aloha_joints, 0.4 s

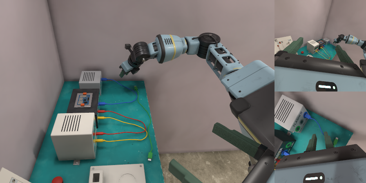R joints 87 101 -61 99 -116 67 64, 424 -711 896, 30 -47 -83, -83 -56 1, 26. L joints 120 43 -51 136 61 -48 -132, 418 10 1207, 48 -87 -7, -88 -48 -1, 110. Torso joints 333. Base. Camera 573 180 1469, -20 -77 -61, -98 21 5
[2.092, 0.751, -0.890, 2.382, 1.071, -0.832, -2.295, 1.00, 1.527, 1.756, -1.063, 1.734, -2.016, 1.174, 1.111, 0.23, 0.333, 0.000, 0.000, 0.000]

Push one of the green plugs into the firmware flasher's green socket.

[2.092, 0.751, -0.891, 2.382, 1.071, -0.833, -2.295, 1.00, 1.500, 1.729, -1.017, 1.871, -2.080, 1.536, 1.658, 0.23, 0.333, 0.000, 0.000, 0.001]
